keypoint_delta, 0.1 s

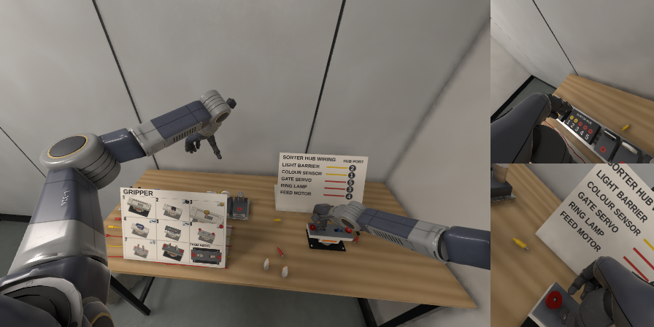R 305 660 442, 0 100 -1, -9 1 100, 11, tips 15 28 124, 15 65 126, 6 43 74, -10 40 66, -21 39 59. L -144 373 562, 11 99 11, 83 -3 -56, 96, tips 15 12 123, 21 -106 124, 4 -106 125, -13 -107 122, -28 -104 102. Base. Camera 757, 0 61 79, 100 0 0

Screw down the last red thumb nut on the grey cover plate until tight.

R485500501499500505500499496t501500500i500500500m500500500r500500500l500500500 L500500500 B500500500
